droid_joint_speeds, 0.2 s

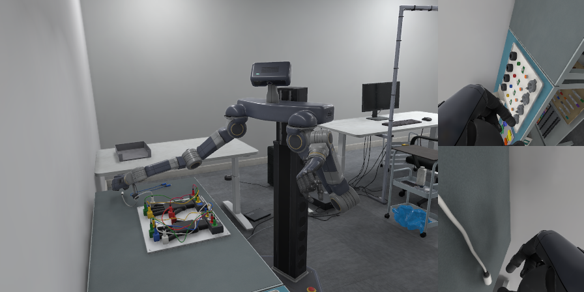R joints 37 58 -52 36 -22 -65 18, 596 -601 803, -38 -74 -56, 89 -46 1, 12, tips 15 28 124, 15 65 126, 6 44 74, -10 40 67, -21 39 60. L joints 96 44 -39 136 51 -104 -41, 321 447 995, 20 61 -77, -95 31 0, 11, tips 15 -28 124, 15 -66 126, 6 -43 74, -10 -40 66, -22 -39 60. Torso joints 500. Base. Camera 1198 1027 1451, -61 -76 -25, -77 63 -4

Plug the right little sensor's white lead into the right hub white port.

[0.10, -0.12, -0.07, -0.01, -0.11, 0.24, 0.10, 1.00, 0.003, 0.025, -0.005, 0.003, -0.028, -0.008, 0.000, 0.000, 0.000, 0.000, 0.000, -0.006, -0.001, 0.003, -0.005, 0.00, 0.00, 0.00, 0.00, 0.00, 0.00, 0.00, 0.88, 0.000, 0.000, 0.000, 0.000, 0.000, 0.000, 0.000, 0.000, 0.000, 0.000, 0.000, 0.000, 0.000, 0.000, 0.000, 0.000, 0.000, 0.000, 0.00]
